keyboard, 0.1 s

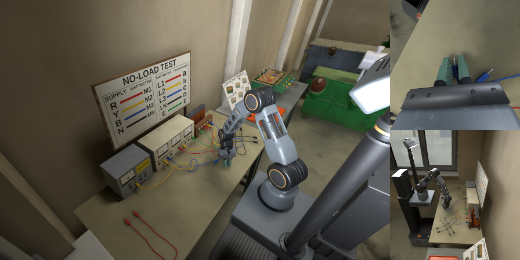R 205 845 746, 9 93 -36, -97 1 -24, 16. Base. Camera 872, 1 62 78, 100 -2 0

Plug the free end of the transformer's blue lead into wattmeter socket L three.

> f1 x16
